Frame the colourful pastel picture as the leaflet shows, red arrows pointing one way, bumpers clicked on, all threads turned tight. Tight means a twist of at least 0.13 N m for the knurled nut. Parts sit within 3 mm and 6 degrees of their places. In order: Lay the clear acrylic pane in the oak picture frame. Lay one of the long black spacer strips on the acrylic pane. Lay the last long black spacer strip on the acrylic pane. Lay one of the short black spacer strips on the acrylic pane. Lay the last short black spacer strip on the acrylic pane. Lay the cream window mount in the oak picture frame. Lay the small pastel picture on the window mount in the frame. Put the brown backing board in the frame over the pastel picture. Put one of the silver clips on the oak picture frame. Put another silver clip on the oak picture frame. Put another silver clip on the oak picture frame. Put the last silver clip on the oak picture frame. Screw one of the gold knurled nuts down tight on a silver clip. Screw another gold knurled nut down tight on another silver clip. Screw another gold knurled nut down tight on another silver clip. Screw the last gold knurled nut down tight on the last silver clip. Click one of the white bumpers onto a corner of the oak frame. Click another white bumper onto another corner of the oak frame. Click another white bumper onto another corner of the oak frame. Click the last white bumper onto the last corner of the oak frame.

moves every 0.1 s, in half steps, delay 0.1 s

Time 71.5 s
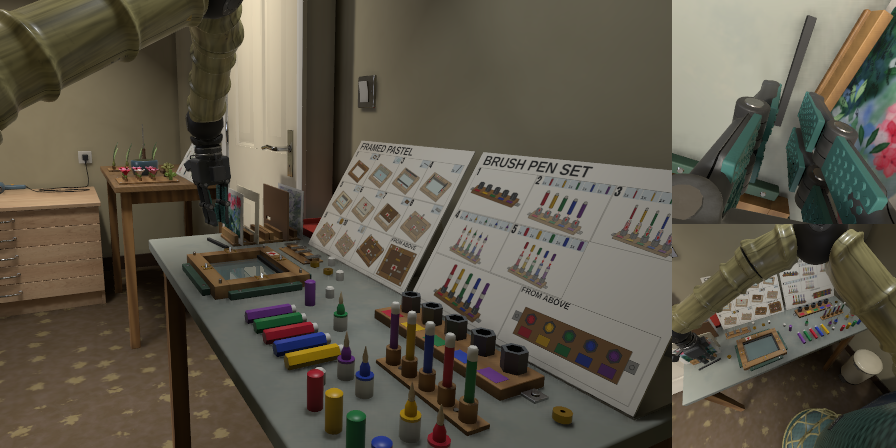C512 R428567560508599506578490561017e451454453

R495556519
R499548508e501530518
R503534504
R500520500
R498506500
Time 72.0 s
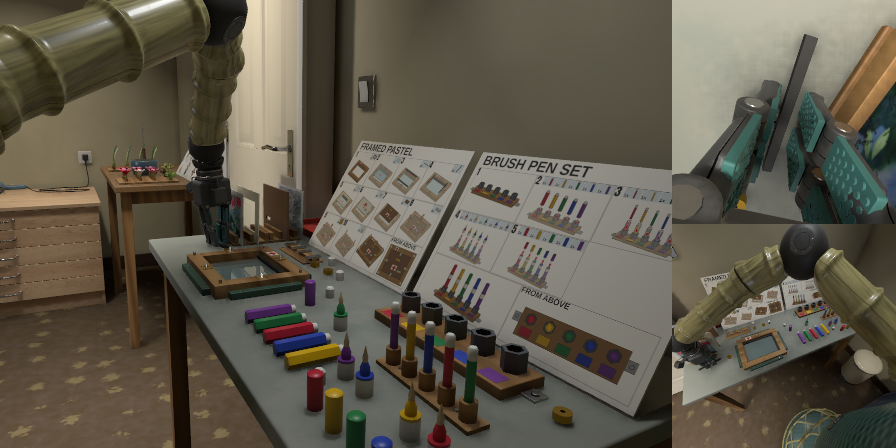C512 R428578563508599506578490561017e451461458

hold
hold
R500502500500500500483
hold
hold
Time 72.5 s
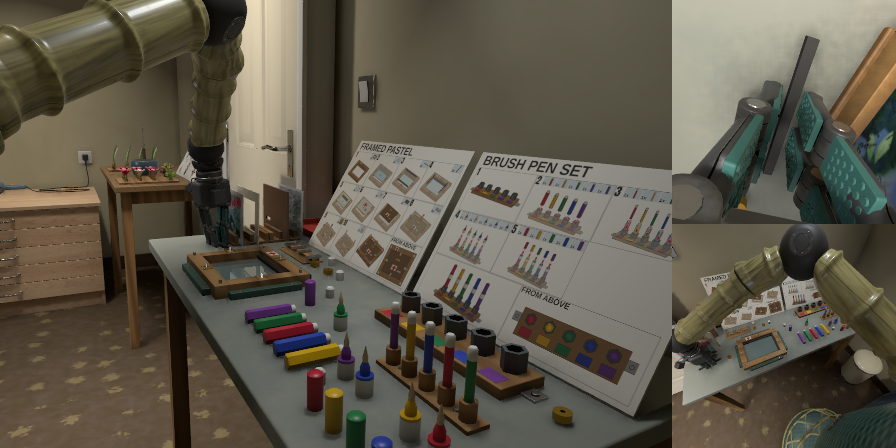C512 R428578563508599506578490561007e451461458

hold
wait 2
R500484500
R499464496500502500500
R502438488500512500500
R510428472498528502500e501450467
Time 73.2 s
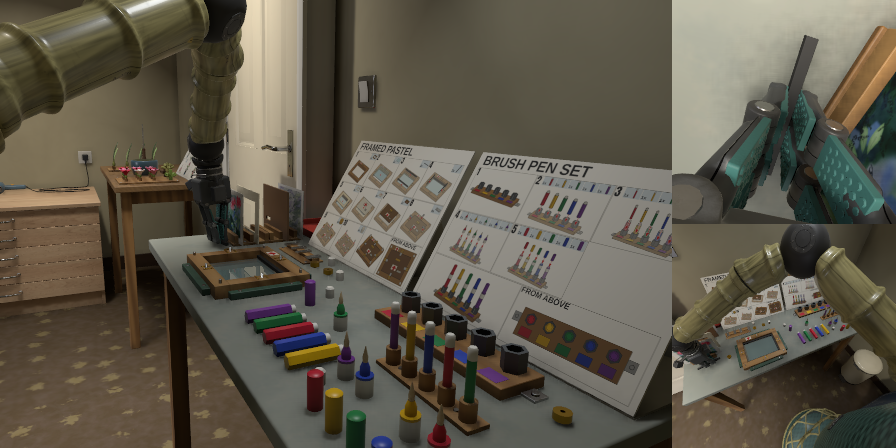C512 R428573562508599506579490560007e450456456

R526450445497560505500e505444457
R540484419497590505500e503440453
R544498406497604507500e498436450
R546498404499608506500e496436448
R546498404499608506500e494438446
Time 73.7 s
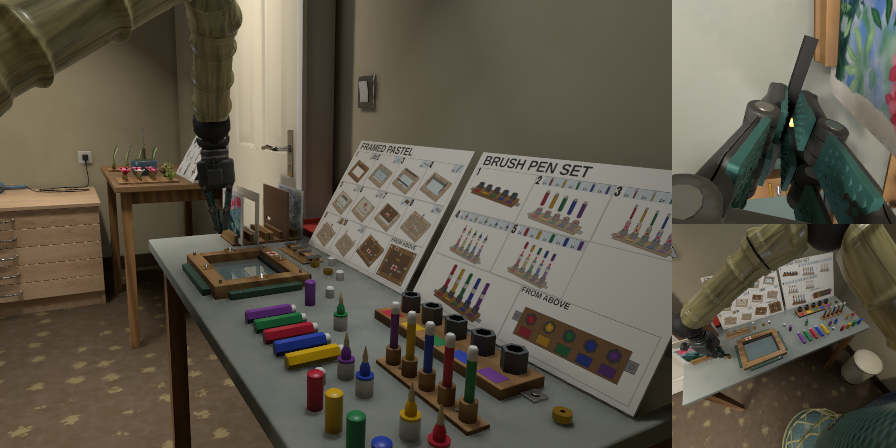C512 R436564543506600501599494492007e450439442

R546500406501606506500e490440447
R541500415501596506500
R535498426501582504500
R526500445500560502500
R515500469500536502500
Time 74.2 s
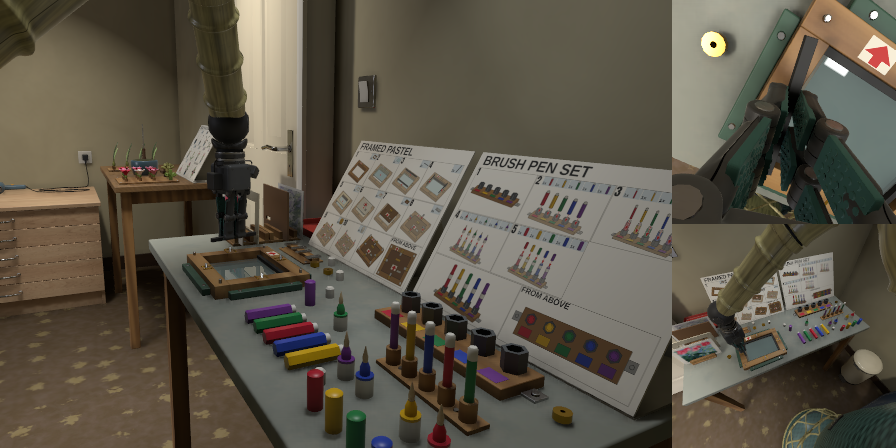C512 R447564520501600500556500417007e445425430

R508500487500516500500
hold
hold
R498500500500500500500
R498502500
